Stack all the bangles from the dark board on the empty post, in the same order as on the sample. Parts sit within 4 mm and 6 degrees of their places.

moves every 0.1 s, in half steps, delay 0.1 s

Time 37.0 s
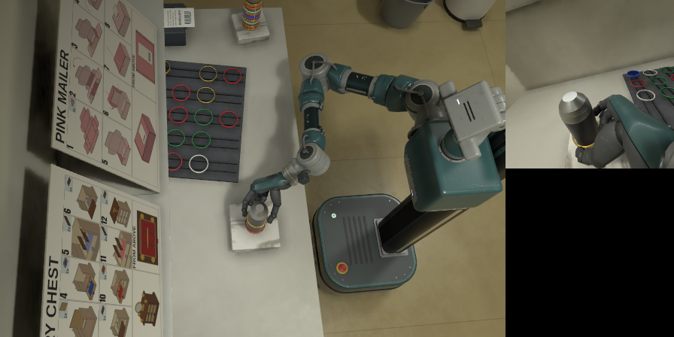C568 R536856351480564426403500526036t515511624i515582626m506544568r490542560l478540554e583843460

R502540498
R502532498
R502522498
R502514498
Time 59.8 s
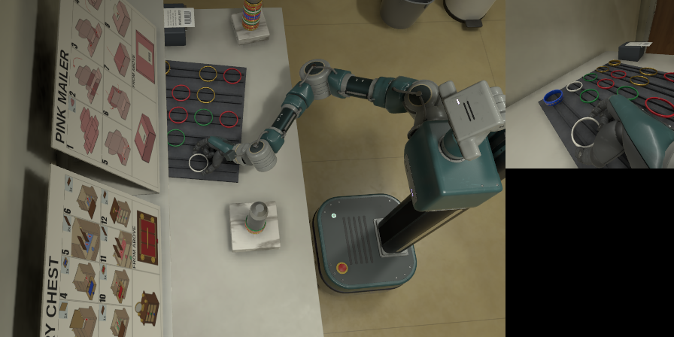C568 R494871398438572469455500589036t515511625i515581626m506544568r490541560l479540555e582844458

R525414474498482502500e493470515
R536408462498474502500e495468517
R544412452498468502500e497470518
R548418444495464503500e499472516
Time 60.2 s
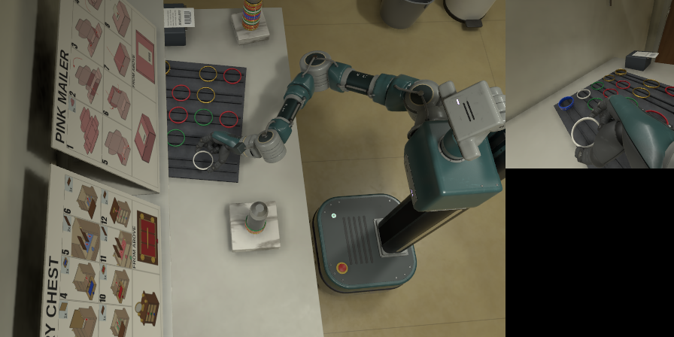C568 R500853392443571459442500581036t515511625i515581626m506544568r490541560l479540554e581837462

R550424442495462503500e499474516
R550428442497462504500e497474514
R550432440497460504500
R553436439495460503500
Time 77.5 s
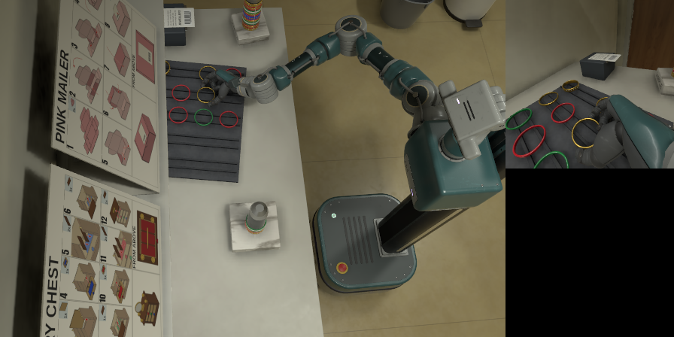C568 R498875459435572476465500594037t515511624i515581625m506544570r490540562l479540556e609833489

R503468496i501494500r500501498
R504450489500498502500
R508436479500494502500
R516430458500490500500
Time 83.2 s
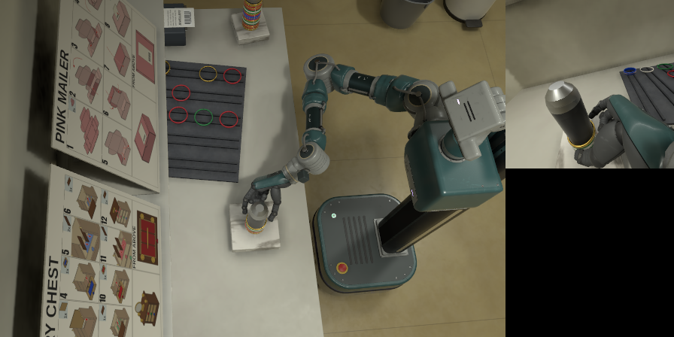C568 R537857356480564426403500526042t515507625i515585626m506544567r490541560l479540555e588844466

R500488586500508498500m500500505l500500503e547464572
R489492598502518498500m500500504r500500502e550464569
R478496602502526498500r500500502e549466562
R474498603503530496500r500500502l500500501
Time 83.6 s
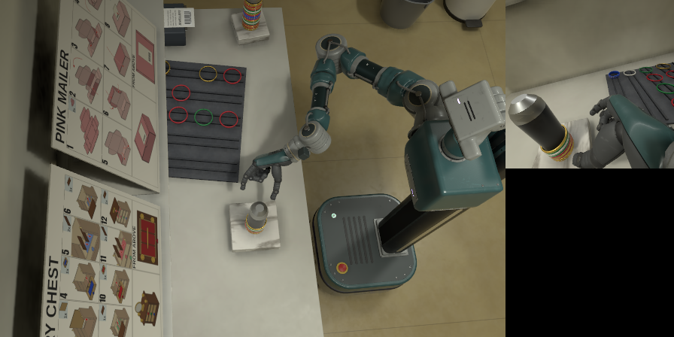C568 R536855376474565429406500535051t515502625i515592626m506543573r490540563l478540558e598836480

R472498601503534496500m500500501r500500502
R473498599505536497500l500499501
R473500595505538497500
R472500592505538497500
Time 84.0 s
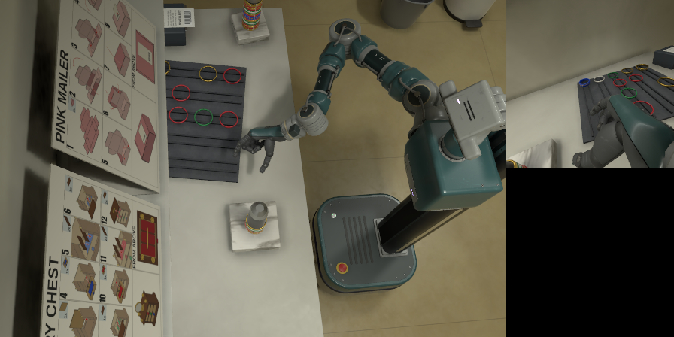C568 R529855398459567439418502557051t515502625i515592626m506543574r490540566l478540559e606832487

R471498594505538497500l501499501e519476518
R473498597505538497500e519476518
R473498597505536497500e517480516
R471502596505534497500e517482516
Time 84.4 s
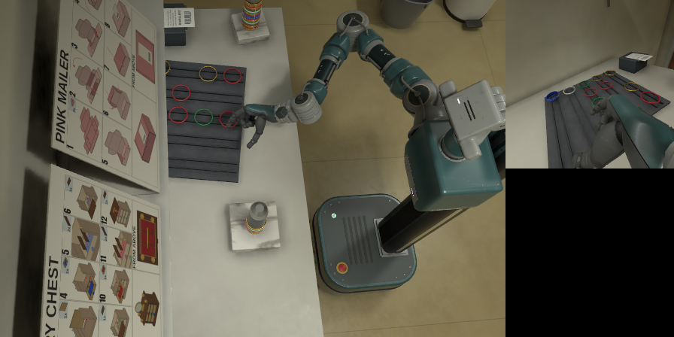C568 R522855419446570454437502577051t515502625i515592626m506543574r490540566l479539560e610827491

R473512584504530499500
R481528568504524499500
R491546537502516500500
R498554512500510500500
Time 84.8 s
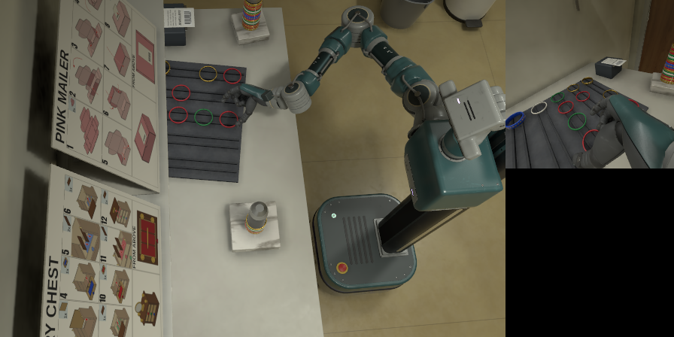C568 R517859437439572467453500588051t515502625i515592626m506543574r490540566l479539560e612827492

R502548498
R503532496
R502516498502500500500
hold
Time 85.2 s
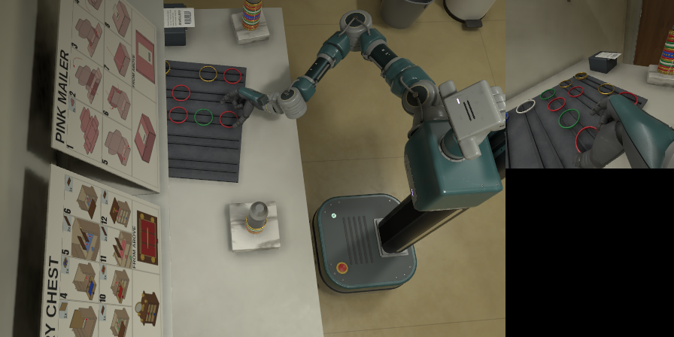C568 R516868438438572469456501590051t515502625i515592626m506543574r490540566l479539560e612830491

hold
hold
R505512495t500504500i500496500
R505526495t500510500i500490500
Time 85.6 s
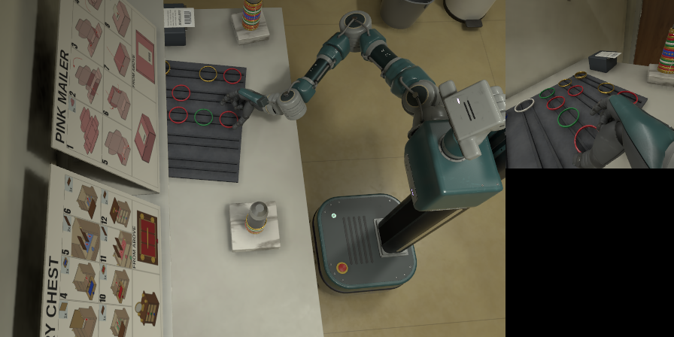C568 R517870437438572469456500590050t515502625i515591626m506543574r490540566l479539560e612831491

R505530495t500502500i500498500l500500499
R503522496t500504500i500497500m500500497r500501498l500501498
R502512498i500498500m500501500r500500501l500501500
Rm500500501r500500501l500500501
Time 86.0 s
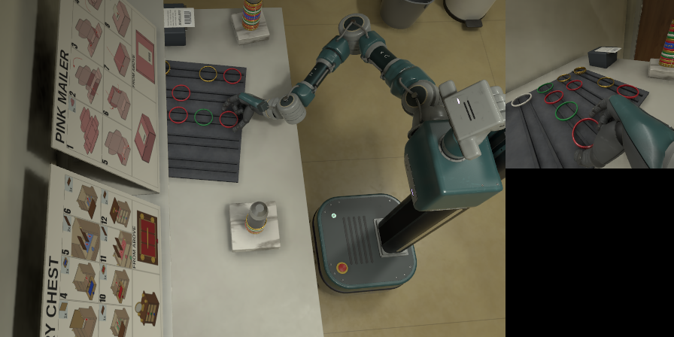C568 R517875437438572469456500590041t515508625i515585626m506544573r490541565l479539559e612833490

Rt500503500i500497500
Rt500503500i500497500
Rt500499500i500501500
Rt500503500i500496500m500500499r500500499l500500499
Rt500504500m500500497r500500497l501500497
R502498498
R502496498t500504499i500496499m500500497r500500497l501500497
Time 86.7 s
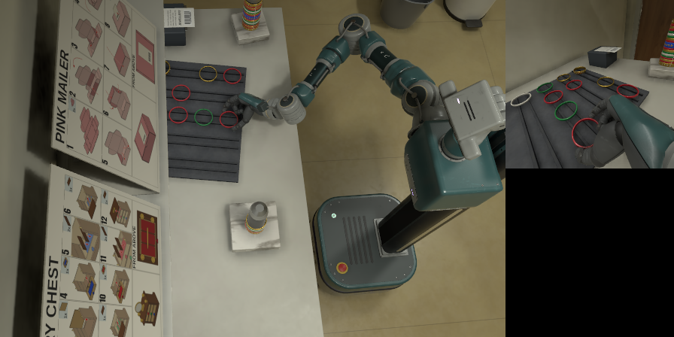C568 R517875437438572469456500590037t515511625i515582626m506543573r490540564l479539558e612833490

R502484498m500500497r500500497
R503470496t500505500i500495500m500500497l500501498
R504450489500496500500t500506500i500494500m500500497r500501498
R504436478500492500500t501506500l500501499e495476505
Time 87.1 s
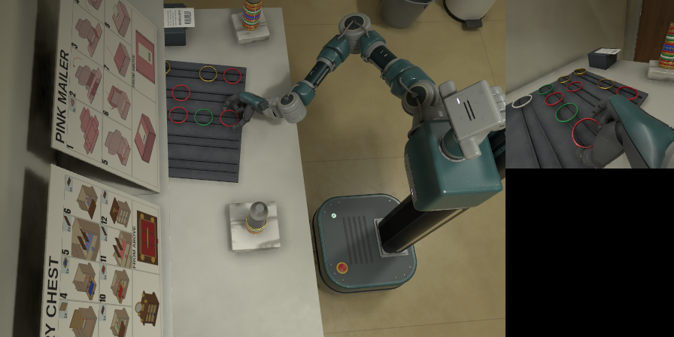C568 R517871437438572469456500590036t515511624i515581625m506543569r490540561l479540555e612831491

R510426461500488502500e489476502
R514422440498482502500e484480499
R519428424498478502500
R519436414498474502500
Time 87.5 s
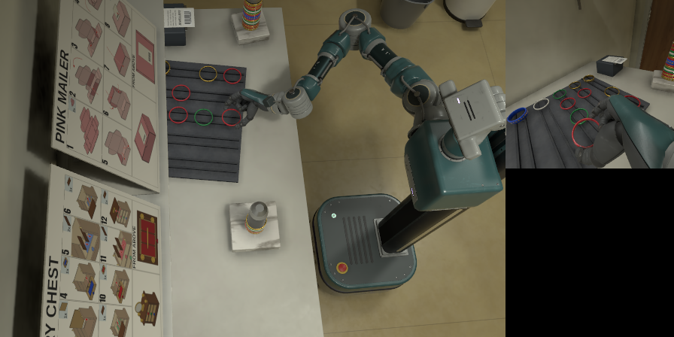C568 R519855427441571462446501584036t515511624i515581626m506543568r491541561l479540555e608827490

R520442410497472504500
R520444410497470504500
R521444412497468504500
R519442412497468504500e465492479
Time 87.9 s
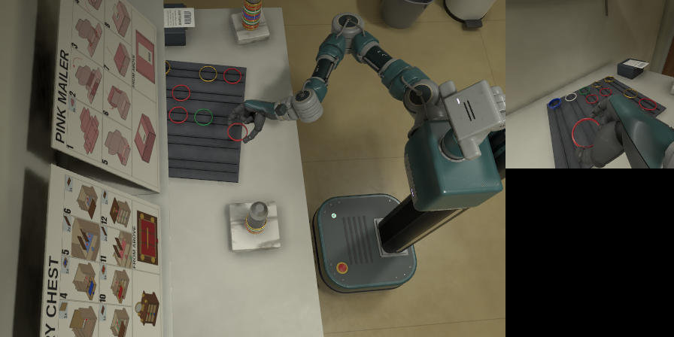C568 R524841406450569447428501569036t515511624i515581626m506543568r491541561l479540555e601828485

R520444410496468501500e460490474
R520448406496468501500t499506500i501494500r499501499e457494469
R521452404497468504500e454496463
R521454404497468504500
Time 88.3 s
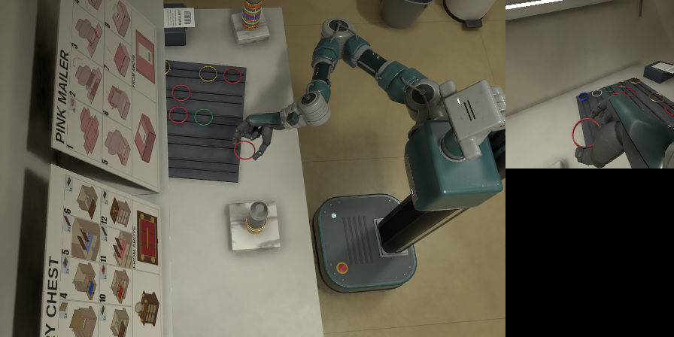C568 R528831388461567437415501553036t515511624i515581626m506543568r490541560l479540555e591827478

R523460403497472504500
R523466403498474502500
R521476402498478502500e452498442
R520486408498482502500
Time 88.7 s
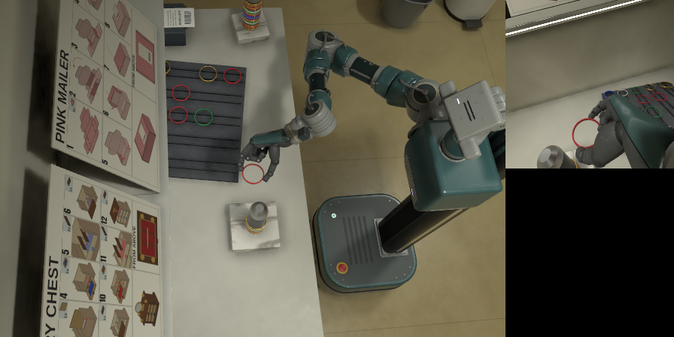C568 R533823367474566429406500534036t514511625i515581626m506543568r490542560l479540555e580826465

R519496424498486502500
R516504440498490502500
R512512461
R509516477
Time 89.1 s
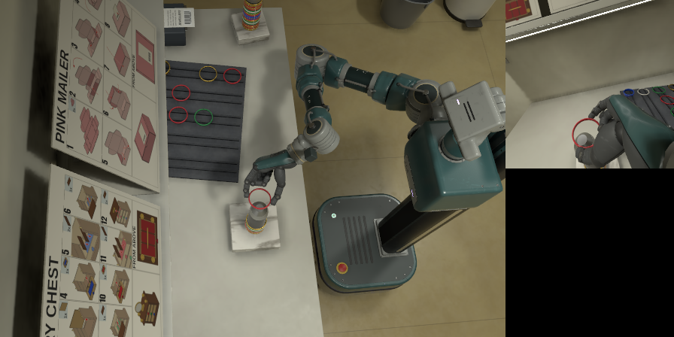C568 R536823352480564426403499526036t514511625i515581626m506543568r490542560l479540555e574828456

R504510491
hold
R502500498
Rt501506500
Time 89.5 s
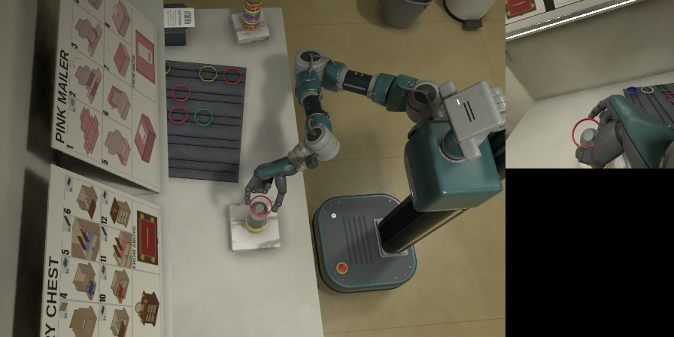C568 R536825351480564426403500526036t514511625i515581626m506543568r490542560l479540555e574829455

hold
hold
R501510496
R499520496
R499534496e509514508
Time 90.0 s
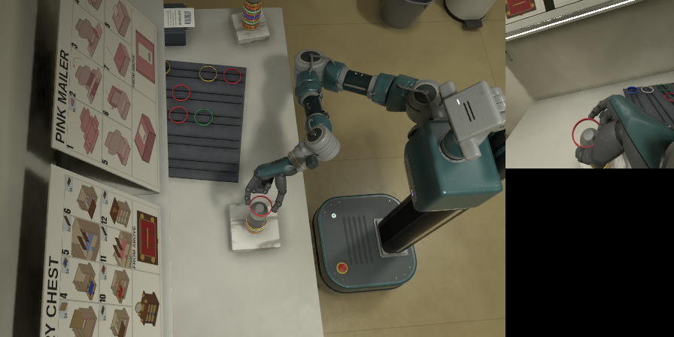C568 R536827351480564426403499526036t515511625i515581626m506543568r490542560l479540555e575831455

R500544498
R502554500
R504560503
R504564503
